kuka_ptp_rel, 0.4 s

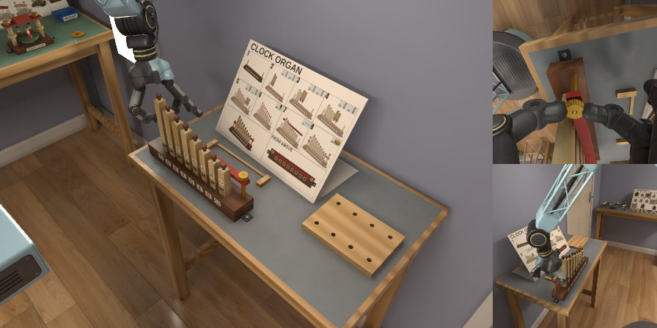R joints -28 41 -6 105 -10 44 48, 643 192 115, -7 -23 -97, 95 -30 0, 17, tips 0 -21 157, 30 98 175, 0 19 159, -30 102 174. Torso joints 594. Camera 124 -609 796, 54 49 -68, 67 -74 0

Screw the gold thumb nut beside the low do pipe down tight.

PTP_REL {A1 -0.04, A2 0.32, A3 -0.64, A4 -0.68, A5 2.15, A6 1.10, A7 3.39}
GRIP(1.9)
SET_index({index_x 0.0, index_y -3.3, index_z 0.9})
